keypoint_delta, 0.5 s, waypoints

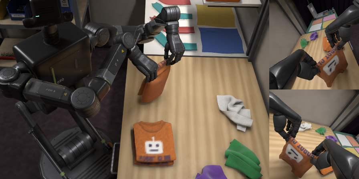R 69 983 994, 10 98 18, 85 1 -53, 3, tips 13 34 124, 21 51 126, 4 53 128, -13 48 122, -28 49 109. L 156 982 1081, -20 98 -9, -45 -1 89, 1, tips 20 -34 124, 21 -51 126, 3 -48 126, -13 -47 122, -27 -49 109. Base. Camera 2009, 0 74 68, 100 0 0

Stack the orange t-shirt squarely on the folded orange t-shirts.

R499500501504500499496500503t509546473i497472485m502481489r500498499l500500500 L500500501501500496497500504t503455474i497528485m503514492r500500500l500500500 B500500499
